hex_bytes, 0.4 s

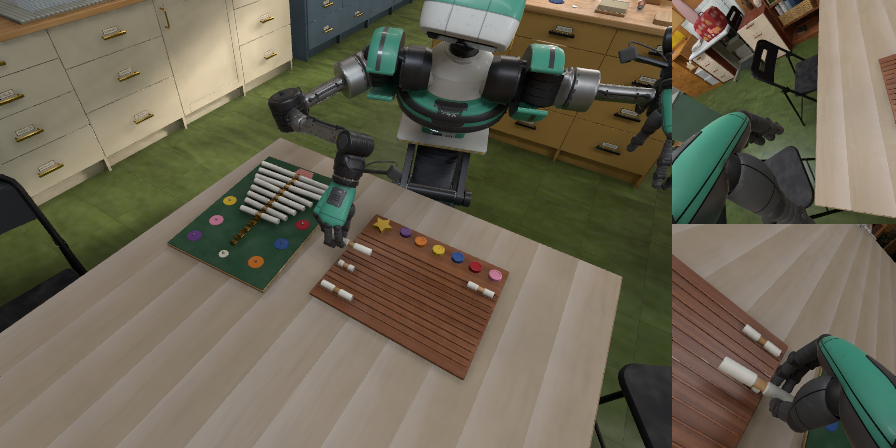R 23 672 635, 7 99 9, -50 11 -86, 10, tips 14 33 124, 24 58 126, 6 59 125, -10 43 56, -22 42 51. L 602 442 625, 0 100 0, 8 0 100, 96, tips 15 12 123, 21 -106 124, 4 -106 125, -13 -107 122, -28 -104 102. Base. Camera 760, 1 70 71, 100 -2 0

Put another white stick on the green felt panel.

3438358018EA7FF7D1FFF800800800800800800800800800800800800800800800800800800800800800000800800800800800800800800800800800800800800800800800800
